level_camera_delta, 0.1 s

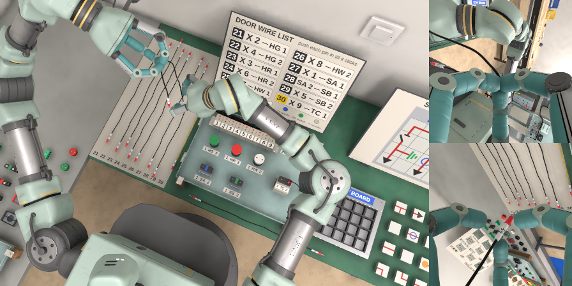R -90 915 376, -54 80 25, 2 31 -95, 33, tips 0 -25 133, 21 12 132, -21 12 133. L -103 636 340, 78 53 -34, 63 -69 35, 0, tips 0 6 133, 6 -4 134, -7 -4 134. Base. Camera 1196, 0 96 27, 100 0 0

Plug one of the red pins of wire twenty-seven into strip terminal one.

R496501499500500500484t500507498i494497497m506496497 L500500500t500495497i494504496m506504495 B500500500
